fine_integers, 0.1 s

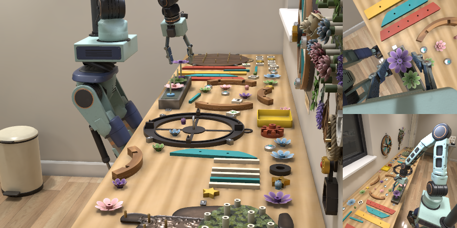R 334 -36 924, 12 28 -95, 97 -22 6, 79. Base. Camera 678 -2303 1368, -16 94 -29, 99 16 -3
33395,-3603,92426,-23085,-18668,-4100,7862,0,0,0

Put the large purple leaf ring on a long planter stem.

33470,-3537,91726,-23089,-18675,-4097,7583,5,-22,-1
